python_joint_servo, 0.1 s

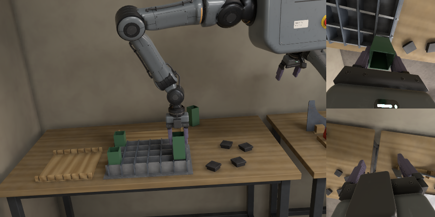R joints -14 -7 3 132 -23 -92 8, 407 -209 290, 43 4 -90, 15 -99 2, 94. L joints 30 92 -97 123 -27 -29 -87, 140 429 140, 0 1 -100, -18 -98 0, 55. Torso joints 690. Base. Camera -1074 648 742, 93 -13 -34, -16 -98 -8
right.servo_j([-0.246, -0.125, 0.058, 2.307, -0.410, -1.614, 0.143])
right.gripper.move(0.094)
left.servo_j([0.531, 1.602, -1.694, 2.153, -0.475, -0.507, -1.515])
left.gripper.move(0.055)
torso.move(0.690)
base.move(0.000, 0.000, 0.000)

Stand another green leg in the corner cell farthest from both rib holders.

right.servo_j([-0.245, -0.124, 0.057, 2.306, -0.410, -1.614, 0.144])
left.servo_j([0.525, 1.588, -1.697, 2.140, -0.464, -0.513, -1.519])
left.gripper.move(0.045)
